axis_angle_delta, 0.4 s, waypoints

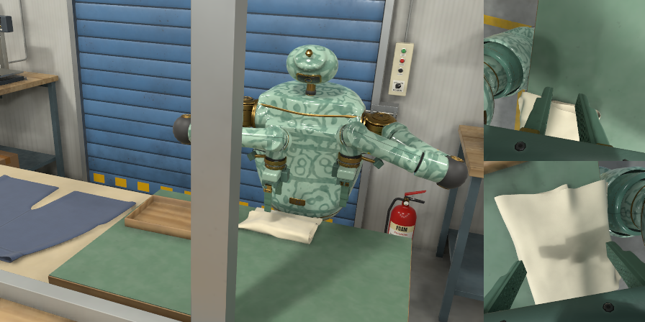R 349 -37 89, -10 -1 -99, -99 0 10, 103. L 333 183 125, -4 -1 -100, 100 0 -4, 30. Base. Camera 1675 327 745, -88 -32 -36, -35 94 4

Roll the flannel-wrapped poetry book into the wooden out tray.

right position: 3.4 1.9 0.7; rotation: 0.04 -1.00 0.02 5.8; gripper: 11.0
left position: 2.1 2.5 1.8; rotation: 0.06 -1.00 -0.05 2.2
base: 0.0 0.0 0.0
